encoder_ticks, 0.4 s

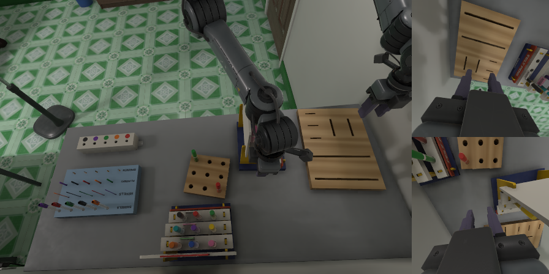R joints 2 -1 -26 81 12 -84 107, 399 -97 212, -1 -3 -100, -100 6 1, 32. L joints -29 0 -1 114 10 -85 -10, 260 250 253, 0 0 -100, 0 -100 0, 39. Torso joints 755. Base. Camera 617 -210 838, -47 -7 -88, 3 99 -10
2066,2040,1756,2965,2183,1096,3268,32,1720,2044,2033,3341,2167,1083,1940,39,755,0,0,2048

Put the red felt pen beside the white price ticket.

2067,2047,1929,2889,2058,1187,3219,32,1720,2043,2033,3341,2166,1083,1939,39,755,0,0,2048
